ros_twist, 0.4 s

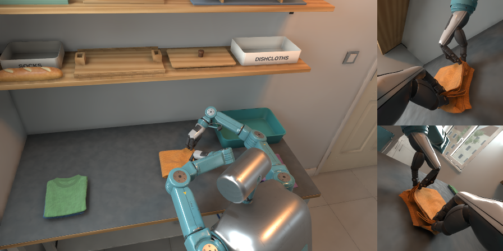R 661 -180 852, 0 27 -96, -1 96 27, 0, tips 15 35 125, 21 48 125, 6 50 126. L 554 -110 854, 25 9 -96, -91 -32 -26, 0, tips 15 -35 125, 22 -50 125, 5 -51 125. Base. Camera -94 647 1950, 53 -55 -64, -68 -73 7

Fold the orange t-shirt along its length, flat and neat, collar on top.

right_twist: {linear: {x: 0.007, y: 0.009, z: 0.055}, angular: {x: -0.13, y: -0.01, z: 0.00}}
right_gripper: {position: 0.000}
right_thumb: {thumb_x: 0.000, thumb_y: 0.000, thumb_z: 0.000}
right_index: {index_x: 0.000, index_y: 0.000, index_z: 0.000}
right_middle: {middle_x: 0.000, middle_y: 0.000, middle_z: 0.000}
left_twist: {linear: {x: 0.007, y: 0.008, z: 0.055}, angular: {x: -0.06, y: 0.10, z: 0.00}}
left_gripper: {position: 0.000}
left_thumb: {thumb_x: 0.000, thumb_y: 0.000, thumb_z: 0.000}
left_index: {index_x: 0.000, index_y: 0.000, index_z: 0.000}
left_middle: {middle_x: 0.000, middle_y: 0.000, middle_z: 0.000}
cmd_vel: {linear: {x: 0.000, y: 0.000}, angular: {z: 0.000}}
